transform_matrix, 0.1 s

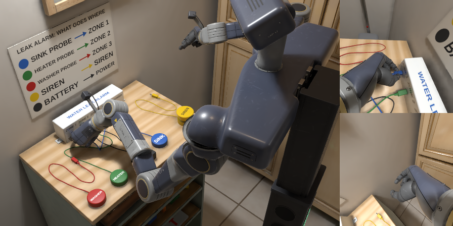R 490 -358 225, 67 18 -72, 26 -97 0, 12, tips 15 27 124, 15 66 125, 6 44 74, -10 40 66, -22 39 60. L 667 127 42, 69 -28 -67, -13 -96 26, 0, tips 13 -40 123, 15 -61 126, 6 -45 62, -10 -43 56, -22 -42 51. Base. Camera -197 806 1072, 41 -62 -67, -85 -53 -2
right matrix: 0.697 0.260 0.669 0.490 0.185 -0.966 0.183 -0.358 0.693 -0.004 -0.721 0.225; gripper: 0.012; thumb: 0.015 0.027 0.124; index: 0.015 0.066 0.125; middle: 0.006 0.044 0.074; ring: -0.010 0.040 0.066; little: -0.022 0.039 0.060
left matrix: 0.711 -0.127 0.692 0.667 0.097 -0.956 -0.275 0.127 0.697 0.263 -0.668 0.042; gripper: 0.000; thumb: 0.013 -0.040 0.123; index: 0.015 -0.061 0.126; middle: 0.006 -0.045 0.062; ring: -0.010 -0.043 0.056; little: -0.022 -0.042 0.051
base: 0.000 0.000 0.000

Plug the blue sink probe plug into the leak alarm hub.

right matrix: 0.697 0.260 0.669 0.490 0.185 -0.966 0.183 -0.359 0.693 -0.004 -0.721 0.225; middle: 0.006 0.043 0.074; ring: -0.010 0.040 0.065; little: -0.021 0.039 0.060
left matrix: 0.709 -0.133 0.693 0.668 0.094 -0.955 -0.280 0.128 0.699 0.263 -0.665 0.041; thumb: 0.012 -0.040 0.123; index: 0.015 -0.062 0.126; little: -0.021 -0.041 0.052
